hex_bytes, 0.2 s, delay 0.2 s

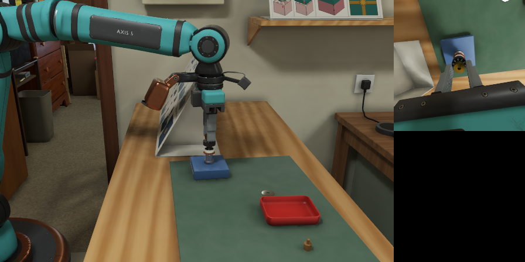R 32 334 875, 0 100 0, 19 0 -98, 28. Base. Camera 450, 0 35 94, 100 0 0

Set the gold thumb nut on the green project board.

7FF8007FB7F68047F8C96800800800
